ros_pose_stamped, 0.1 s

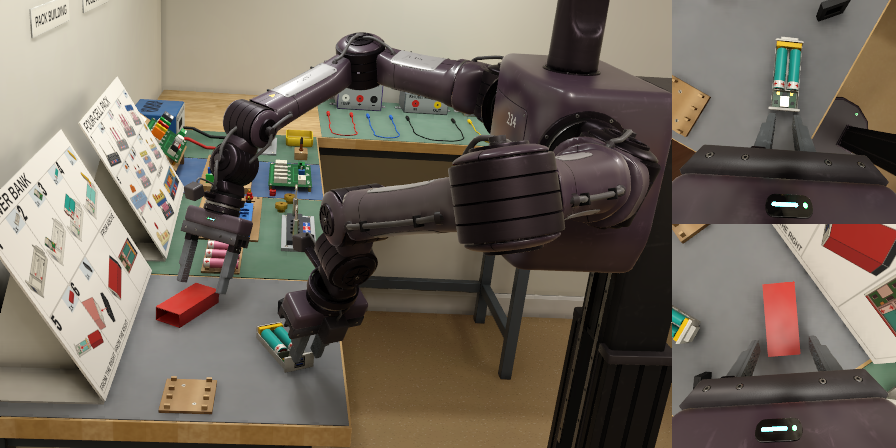R 585 -130 39, 22 36 -91, 86 -51 0, 70. L 413 100 44, 18 -38 -91, -91 -42 0, 24. Base. Camera 479 1108 639, -9 -93 -36, -100 6 7
right_pose: {position: {x: 0.5850, y: -0.1297, z: 0.0394}, orientation: {x: -0.848, y: -0.484, z: -0.189, w: 0.106}}
right_gripper: {position: 0.0703}
left_pose: {position: {x: 0.4129, y: 0.0997, z: 0.0441}, orientation: {x: 0.823, y: -0.525, z: 0.182, w: 0.116}}
left_gripper: {position: 0.0240}
base: {forward: 0.0000, left: 0.0000, turn_left: 0.000}

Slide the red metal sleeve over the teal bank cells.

right_pose: {position: {x: 0.5848, y: -0.1296, z: 0.0250}, orientation: {x: -0.848, y: -0.484, z: -0.189, w: 0.106}}
left_pose: {position: {x: 0.4145, y: 0.0983, z: 0.0331}, orientation: {x: 0.823, y: -0.525, z: 0.182, w: 0.116}}
base: {forward: 0.0001, left: 0.0001, turn_left: 0.000}
